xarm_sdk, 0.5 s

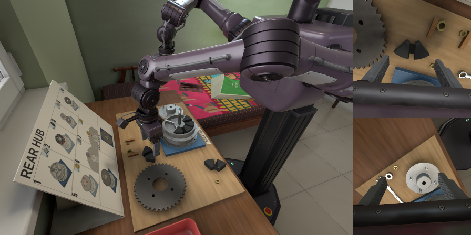R 401 -287 169, 0 0 -100, -88 48 0, 96. L 557 5 73, 0 0 -100, 23 -97 0, 85. Base. Camera 633 459 552, -28 -74 -61, -94 34 2
right.set_servo_cartesian([401.1, -286.9, 169.0, -179.9, -0.1, -118.8])
right.set_gripper_position(738)
left.set_servo_cartesian([557.3, 4.7, 73.5, 179.7, 0.0, 13.3])
left.set_gripper_position(653)
base.move(0.0, 0.0, 0.0)

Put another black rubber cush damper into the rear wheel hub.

right.set_servo_cartesian([401.1, -287.1, 168.9, -179.9, -0.1, -118.8])
left.set_servo_cartesian([557.2, 5.8, 46.1, 179.8, 0.1, 12.8])
base.move(0.1, 0.0, 0.0)
